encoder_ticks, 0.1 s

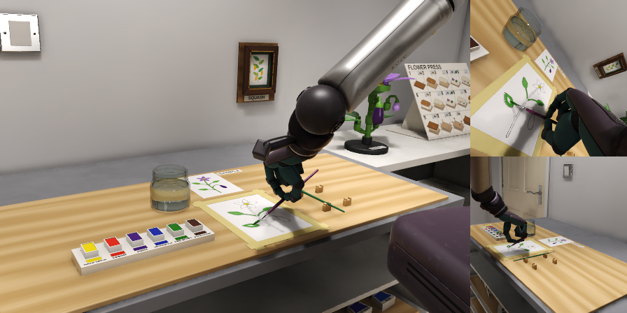R joints 9 46 59 125 69 -58 -81, 431 208 46, 11 -25 -96, 94 33 2, 0, tips 17 37 106, 19 53 109, 7 44 65, -10 42 58, -21 40 53. Torso joints 697. Base. Camera -306 469 359, 94 -20 -28, -19 -98 4
2154,2575,2718,3475,2832,1383,1127,0,17,37,106,19,53,109,7,44,65,-10,42,58,-21,40,53,697,0,0,2048

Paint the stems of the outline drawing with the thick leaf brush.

2133,2580,2718,3466,2842,1371,1130,1,18,40,105,20,49,106,6,44,65,-11,43,57,-20,40,54,697,0,0,2048
